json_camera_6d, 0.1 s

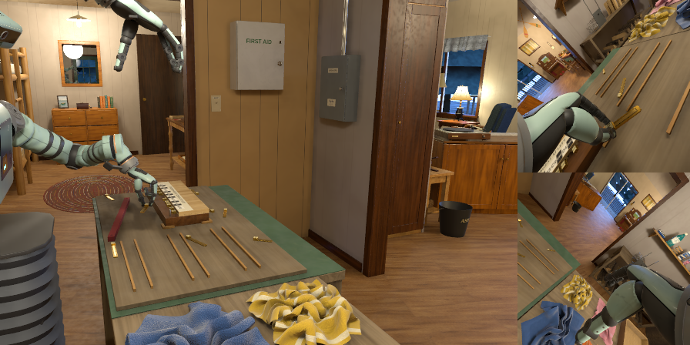R -194 -187 727, -2 97 23, 92 -8 39, 81, tips 13 -10 103, 18 89 104, 3 90 105. L -353 95 1302, 1 99 11, -100 2 -8, 1, tips 12 -30 105, 13 -50 106, 5 -37 57. Base. Camera 506, 1 -97 -23
{"right": {"position": [-0.194, -0.187, 0.727], "rotation": [-0.398, -0.215, 0.892, 0.917, -0.077, 0.391], "gripper": 0.081, "thumb": [0.013, -0.010, 0.103], "index": [0.018, 0.089, 0.104], "middle": [0.003, 0.090, 0.105]}, "left": {"position": [-0.353, 0.095, 1.302], "rotation": [0.081, 0.113, -0.990, -0.997, 0.016, -0.080], "gripper": 0.001, "thumb": [0.012, -0.030, 0.105], "index": [0.013, -0.050, 0.106], "middle": [0.005, -0.037, 0.057]}, "base": [0.000, 0.000, 0.000]}

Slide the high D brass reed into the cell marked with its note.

{"right": {"position": [-0.194, -0.187, 0.727], "rotation": [-0.398, -0.215, 0.892, 0.917, -0.077, 0.391], "gripper": 0.081, "thumb": [0.013, -0.010, 0.103], "index": [0.018, 0.089, 0.104], "middle": [0.003, 0.090, 0.105]}, "left": {"position": [-0.356, 0.090, 1.320], "rotation": [0.361, 0.137, -0.923, -0.932, 0.074, -0.354], "gripper": 0.000, "thumb": [0.013, -0.035, 0.103], "index": [0.014, -0.044, 0.104], "middle": [0.005, -0.037, 0.058]}, "base": [0.000, 0.000, 0.000]}
